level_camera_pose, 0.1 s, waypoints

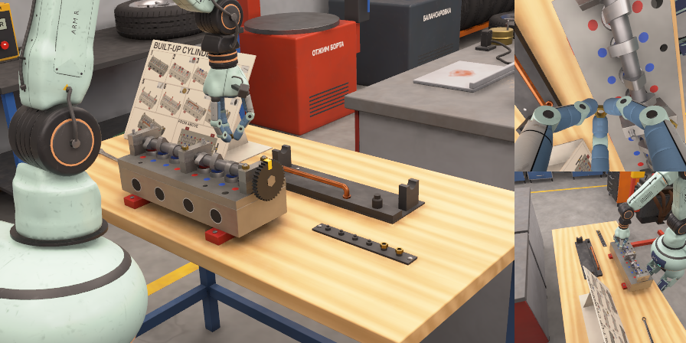R -87 481 1390, 2 100 0, -100 2 7, 9, tips 0 -12 146, 11 6 146, -11 6 146. Base. Camera 655, -2 38 92, 100 6 0
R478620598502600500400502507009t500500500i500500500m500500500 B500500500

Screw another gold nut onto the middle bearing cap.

R469618601501600500408501461000t500505498i495497497m505497497
